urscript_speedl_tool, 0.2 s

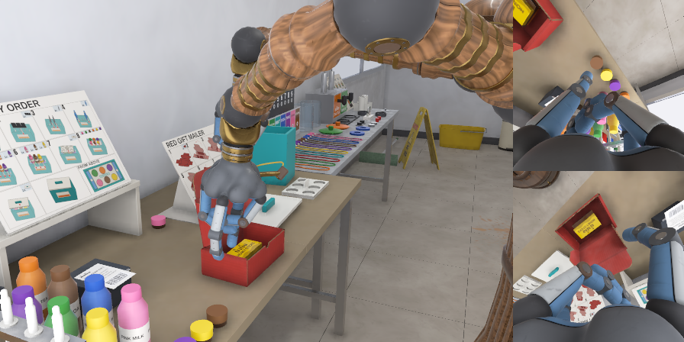R -49 316 1149, -11 99 4, -95 -12 30, 0, tips 0 35 115, 70 0 179, 0 -7 139, -70 0 179. L -59 418 894, -12 99 4, 95 12 -29, 0, tips 0 -35 115, 30 0 190, 0 7 140, -47 0 179. Base. Camera 1377, 0 29 96, 100 0 0

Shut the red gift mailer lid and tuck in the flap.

speedl(in_tool([0.000, 0.000, 0.000, 0.00, 0.00, 0.00]), a=5) # right
rq_move(255) # right
set_thumb([0.000, 0.000, 0.000]) # right
set_index([0.000, 0.000, 0.000]) # right
set_middle([0.000, 0.000, 0.000]) # right
set_ring([0.000, 0.000, 0.000]) # right
speedl(in_tool([0.000, 0.000, 0.000, 0.00, 0.00, 0.00]), a=5) # left
rq_move(255) # left
set_thumb([0.000, 0.001, -0.006]) # left
set_index([0.000, 0.000, 0.000]) # left
set_middle([0.000, 0.000, 0.000]) # left
set_ring([0.000, 0.000, 0.000]) # left
set_base([-0.080, 0.227, -0.44])
